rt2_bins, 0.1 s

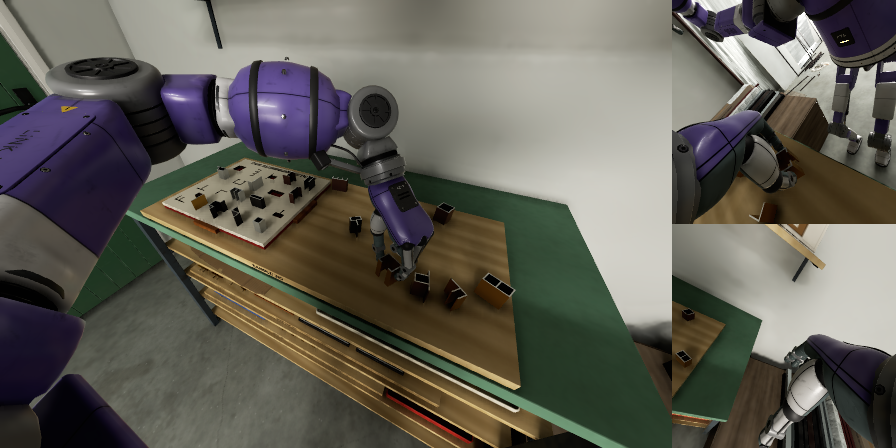R 369 -340 365, 0 0 -100, 97 -26 0, 96, tips 15 -12 123, 21 106 124, 4 106 125, -13 107 122. L 437 70 103, 0 0 -100, 51 86 0, 15, tips 15 -27 124, 15 -70 126, 6 -44 67, -10 -42 60. Base. Head 27 40. Camera 184 39 390, 68 35 -64, 45 -89 0

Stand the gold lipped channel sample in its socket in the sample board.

0 128 128 128 128 128 128 0 128 128 128 128 128 128 128 128 128 128 128 128 129 132 131 128 128 135 254 128 128 128 128 128 128 128 128 128 128 128 128 128 128 128 128 128
